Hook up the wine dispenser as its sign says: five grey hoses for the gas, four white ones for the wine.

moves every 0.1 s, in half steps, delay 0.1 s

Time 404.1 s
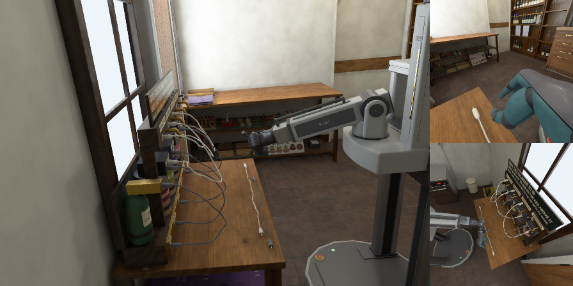C520 R541673659466576555582497557010t515527622i515568623m507536587r491531578l482532570e560629608

R519544507499516498500t499500500i500499500m499500500r500500499l500500501
R511524504499508498500t500507498i501492498m500499499r500500498l500500499
Rt499493502i499508501m500501502r500501501l500500502
R498500501i499505501
Rr500500501
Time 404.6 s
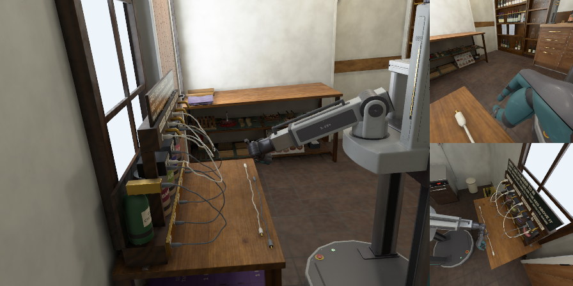C520 R547683661473576559589497545000t515534620i516560622m506536586r492531577l482532569e559638610

B500501500
B501508500
B503522500
B504536501
B505547501
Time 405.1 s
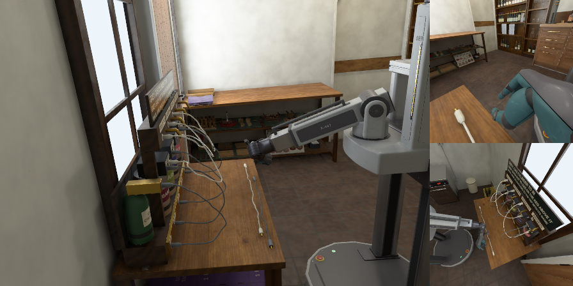C520 R546683657473577558589497545008t515528621i515567623m506537587r492531579l482532571e558638606

B506554501
B507555501
B506551501
B505543501
B503531500
